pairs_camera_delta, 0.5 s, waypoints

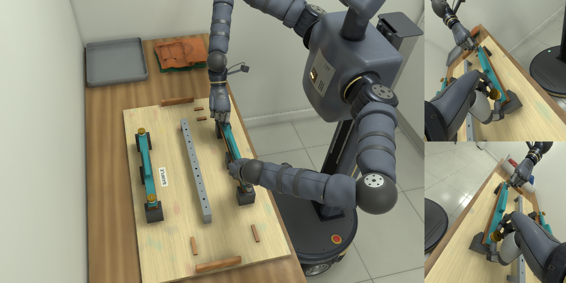R 43 -80 1467, -1 67 75, 14 74 -66, 17, tips 17 24 107, 17 70 108, 6 43 74, -10 40 66, -21 39 59. L 108 135 1275, -2 67 74, 18 73 -65, 17, tips 17 -24 107, 17 -70 107, 7 -44 74, -10 -40 66, -21 -39 60. Base. Camera 1143, 1 -67 -75

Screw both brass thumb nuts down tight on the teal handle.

R: position x=+1 y=+2 z=-1 rotation rx=+0.0 ry=-19.8 rz=-22.1 grip=+1 thumb thumb_x=+0 thumb_y=-1 thumb_z=+0 index index_x=+0 index_y=+1 index_z=+0 middle middle_x=+0 middle_y=+0 middle_z=+0 ring ring_x=+0 ring_y=+0 ring_z=+0 little little_x=+0 little_y=+0 little_z=+0 | L: position x=+1 y=+2 z=-1 rotation rx=+0.3 ry=-19.9 rz=-22.4 grip=+1 thumb thumb_x=+0 thumb_y=+1 thumb_z=-1 index index_x=-1 index_y=+0 index_z=+0 middle middle_x=+0 middle_y=+0 middle_z=+0 ring ring_x=+0 ring_y=+0 ring_z=+0 little little_x=+0 little_y=+0 little_z=+0 | base forward=+0 left=+0 turn_left=+0.0
